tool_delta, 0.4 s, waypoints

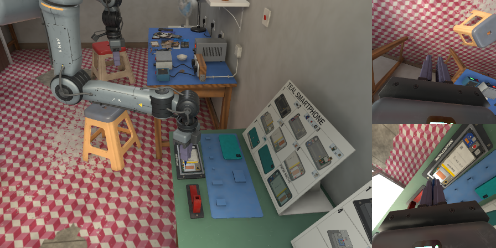R 17 634 703, 0 100 0, 53 0 85, 7. L -325 530 1260, 0 100 -1, -31 1 95, 15. Base. Camera 721, 2 58 82, 100 -3 0

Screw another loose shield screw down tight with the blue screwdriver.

R499499500500500404493 L500500500 B500500500
